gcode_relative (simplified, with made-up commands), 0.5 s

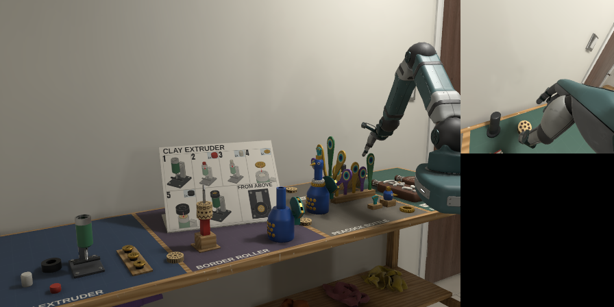R 257 -634 951, 41 -28 -87, -20 -96 21, 45, tips 15 6 124, 15 88 126, 6 44 74. Base. Camera 431 1407 1328, 22 -96 -19, -98 -22 -2

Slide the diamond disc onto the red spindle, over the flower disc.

G91 G1 X-22.6 Y-39.1 Z-71.5 A5.5 B-14.2 C-14.5 S45.2
